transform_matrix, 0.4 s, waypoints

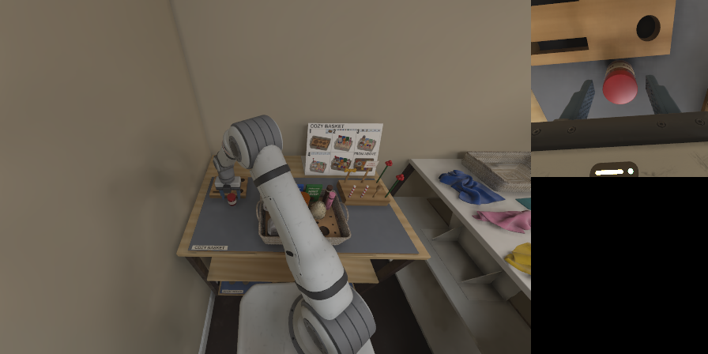R 570 300 62, 0 0 -100, -4 -100 0, 66. Base. Camera 6 148 748, 71 -2 -70, -3 -100 0
matrix: 0.999 -0.042 0.000 0.570 -0.042 -0.999 -0.002 0.300 0.000 0.002 -1.000 0.062; gripper: 0.066
base: 0.000 0.000 0.000

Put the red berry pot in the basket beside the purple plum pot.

matrix: 0.999 -0.042 0.001 0.570 -0.042 -0.999 -0.001 0.300 0.001 0.001 -1.000 0.054
